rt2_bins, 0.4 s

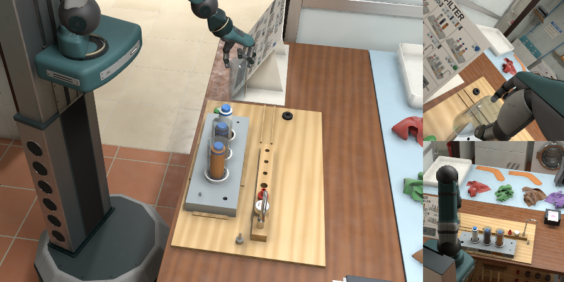R 447 244 235, 0 0 -100, 87 50 0, 35, tips 15 10 124, 16 77 125, 6 44 66. Base. Camera 923 -1009 1096, -31 68 -66, 90 43 3

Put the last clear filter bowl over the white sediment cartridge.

0 138 66 174 129 128 94 201 128 128 128 128 128 128 128 129 126 128 128 128
